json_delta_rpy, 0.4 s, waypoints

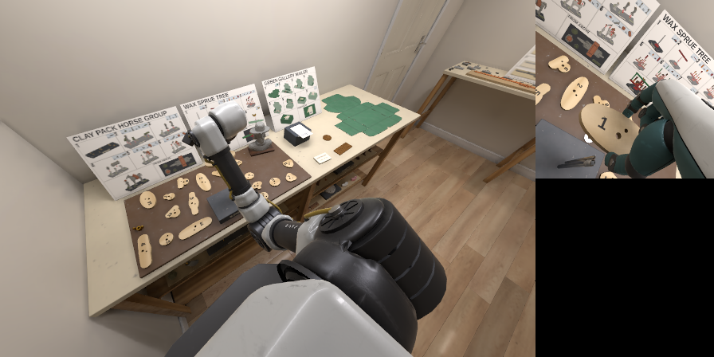R 492 -269 258, 0 0 -100, 99 -17 0, 33, tips 15 14 125, 15 79 126, 6 45 62, -10 43 56, -22 42 50. Base. Head -45 50. Camera 46 -58 694, 45 -45 -77, -71 -71 0

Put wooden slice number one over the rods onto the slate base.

{"arm": {"position": {"x": 6.3, "y": -8.8, "z": 0.2}, "grip": 0.18, "thumb": {"thumb_x": 0.8, "thumb_y": 12.1, "thumb_z": -1.2}, "index": {"index_x": 1.0, "index_y": -12.1, "index_z": -1.2}, "middle": {"middle_x": 0.0, "middle_y": 0.0, "middle_z": -0.1}, "ring": {"ring_x": -0.1, "ring_y": 0.3, "ring_z": -0.2}, "little": {"little_x": 0.4, "little_y": 0.0, "little_z": 0.0}}, "head": {"pan": 0.1, "tilt": 0.0}}
